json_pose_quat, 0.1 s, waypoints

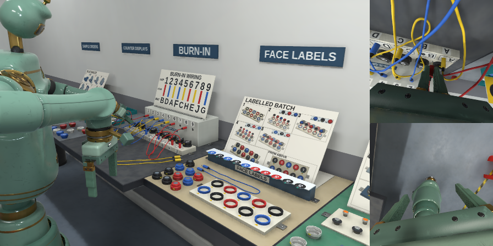R 284 -369 157, -1 0 -100, -54 -84 0, 110. L 523 508 71, 66 25 -70, -34 94 1, 11. Base. Camera 227 -1131 528, 34 90 -28, 93 -36 -1
{"right": {"position": [0.284, -0.369, 0.157], "rotation": [0.001, -0.960, 0.279, 0.005], "gripper": 0.110}, "left": {"position": [0.523, 0.508, 0.071], "rotation": [0.378, -0.160, 0.909, 0.070], "gripper": 0.011}, "base": [0.000, 0.000, 0.000]}

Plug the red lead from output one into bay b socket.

{"right": {"rotation": [0.001, -0.960, 0.279, 0.004]}, "left": {"position": [0.524, 0.505, 0.061], "rotation": [0.379, -0.164, 0.909, 0.063], "gripper": 0.000}, "base": [0.000, 0.000, -0.001]}
